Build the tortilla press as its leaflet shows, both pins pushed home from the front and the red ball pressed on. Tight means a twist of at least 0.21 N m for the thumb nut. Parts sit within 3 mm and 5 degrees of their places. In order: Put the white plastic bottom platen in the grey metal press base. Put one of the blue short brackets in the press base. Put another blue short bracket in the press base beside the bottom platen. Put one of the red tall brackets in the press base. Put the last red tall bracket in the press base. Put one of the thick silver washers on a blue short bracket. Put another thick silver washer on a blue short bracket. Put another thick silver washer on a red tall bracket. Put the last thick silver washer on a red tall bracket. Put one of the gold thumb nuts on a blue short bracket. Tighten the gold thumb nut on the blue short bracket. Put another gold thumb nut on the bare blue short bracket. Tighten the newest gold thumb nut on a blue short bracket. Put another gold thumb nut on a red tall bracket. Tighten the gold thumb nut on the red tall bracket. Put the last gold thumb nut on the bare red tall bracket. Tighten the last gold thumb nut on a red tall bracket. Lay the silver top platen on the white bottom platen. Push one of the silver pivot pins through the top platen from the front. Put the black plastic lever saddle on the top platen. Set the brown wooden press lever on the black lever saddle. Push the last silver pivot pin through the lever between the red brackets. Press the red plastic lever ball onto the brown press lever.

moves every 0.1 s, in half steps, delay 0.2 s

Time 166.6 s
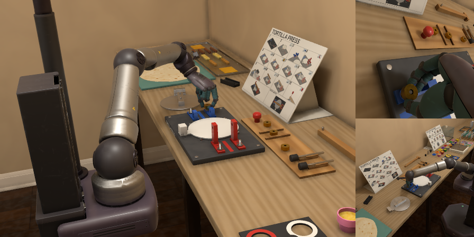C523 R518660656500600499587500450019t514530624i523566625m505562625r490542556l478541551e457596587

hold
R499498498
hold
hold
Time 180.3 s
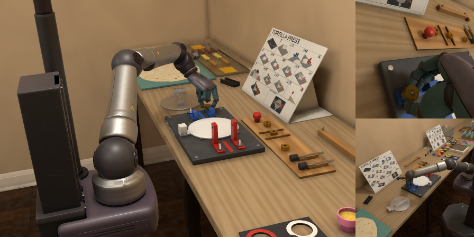C523 R518661656500600500586500450022t513527624i524565625m506564625r490540560l478540554e455597587

R499498494500372500500t501499500i500501500
R498498497500368500500i500499500m500501500
R498500497500368500500
R496500498500374500500t500499500i500501500m501501500r500500502l501500502
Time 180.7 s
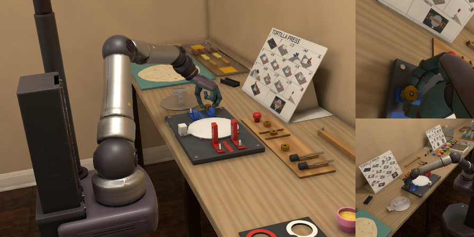C523 R519661656499600500600501509028t515525624i524569625m505567624r490540560l478540555e452583578

R498498497503380501500m501502501l500500502
R499496498503398501500t501505500i500497501m501497501r500500505l501499504
R502494499504428500500t501505500i500497501
R500492500504460500500i500496500m500495500
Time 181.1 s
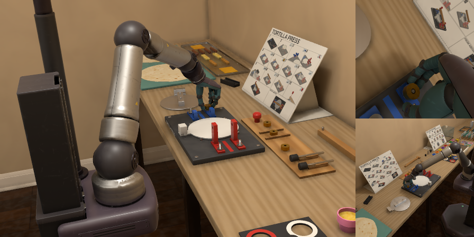C523 R518661656499600498568502574030t514524624i524569625m506569625r490540562l478540557e464571564

R499496498503488501500t500504500i500499500m500496500
R498498497500518500500t501512497i499493498m500495498r500500499l500500499
R498500497498556501500t502525491i498487496m500489495r500500497l500500497
R499500498498588501500t503532487i497483495m499485493
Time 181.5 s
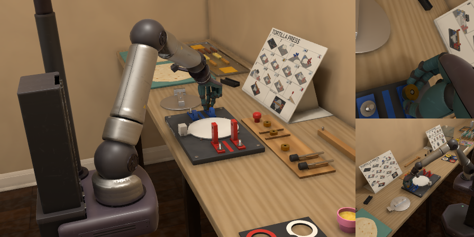C523 R519661656500600500549500587022t515528624i524566626m506565626r490540566l479539559e477569557

R499498498500612500500t503528489i497485495m499486494r500500497
R499496498501624497500t504527490i498484495r500500497l501501498
R499496498500630496500t504525490i498486495m500488495l501501498
R502496499500632496500t504523492i498487496m500490496r500500497l501501498
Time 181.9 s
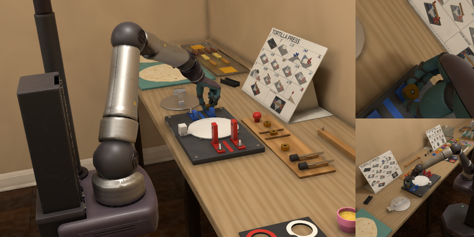C523 R519661656498600499590502544018t514530624i524564625m506563625r490540562l479539556e457574569

R502496499499634498500t504520493i498490497m500492497l500500498
R501496497499626498500t503518494i499491497m499493497r500501497l500500498
R501496497499590498500t504517495i499492498m499494498l500500498
R501496497499548498500t504515495i499493498l500501498
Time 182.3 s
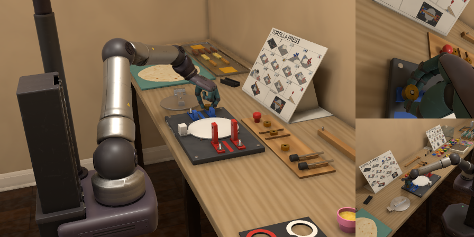C523 R518661656499600500598501478019t514529624i524564625m506563625r490540559l479540554e451586580

Rt504515496m500494498r499501499
hold
Rt503516496r500501499l500501499
Rt502512497i499494499m500496498
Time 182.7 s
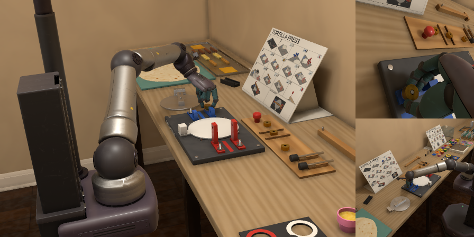C523 R518661656500600500587500450020t514529624i524564625m506563625r490541557l478541552e455597588

R502496496500506500500t501504499i500498499m500499499
R502498496500504500500t500499500i500501500m500501500r500499501l500499501
R502498496500468500500t500497500i500503500m500503500
R501498497500424500500t500496499i500506500m500505500
R500496496501386502500i500505500
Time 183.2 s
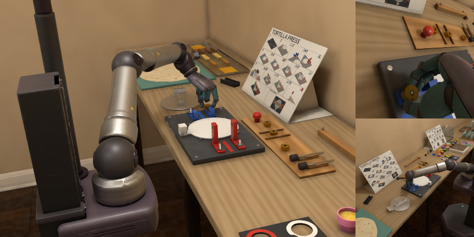C523 R519661656500600500586500448022t514527624i524564625m506563625r490542556l478542551e455598588

R498498497501372502500
R498498497500366500500t501500500m500502500r500500502l501500502
R496500498502366499500r500500504l500500503
R496500498502372499500t501501501r500499504l500499503
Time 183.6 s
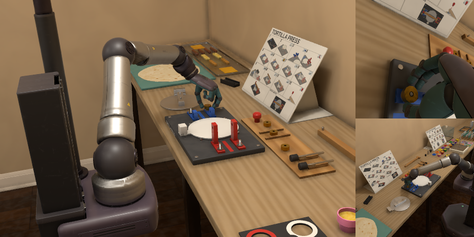C523 R519661656499600500600501500031t514523624i524570625m506568625r490541557l478541552e451583578

R498498497503380501500r500500506l501498503
R499496498503402501500t500504500i499495500m500495500r500500505l501499505
R500492500504432500500t500505500
R499492498504464500500i500495500
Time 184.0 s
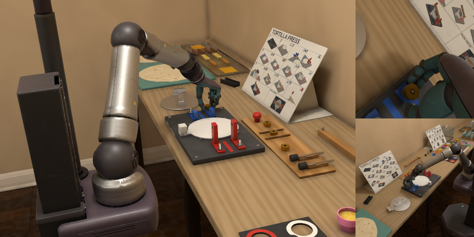C523 R519661656499600498572502569031t515524624i524570625m506570625r490540562l478540555e464571564

R497496499502488499500t500504500i500500499m500497500l500500501
R498498497500520500500t501506499i500496499m500497499
R499500498498558501500t502520493i498489497m500490496r500500498l500500498
R499500498500590500500t504530488i498483495m500486493r500500497
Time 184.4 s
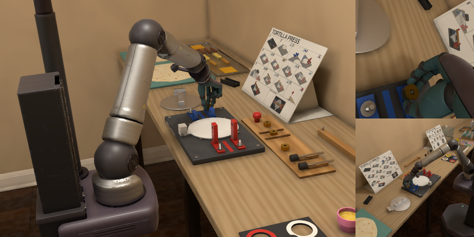C523 R519661656500600500549500587023t515528624i524566625m506565625r490540566l479539560e476569558

R499498498500614500500t503522492i498488496m500489495l501500497
R499496498501626497500t503523491i498487496r500500497l501501497
R500496500501632497500t504525490m499489495r500500497
R500496500498634497500t504527489i498486495l500500498
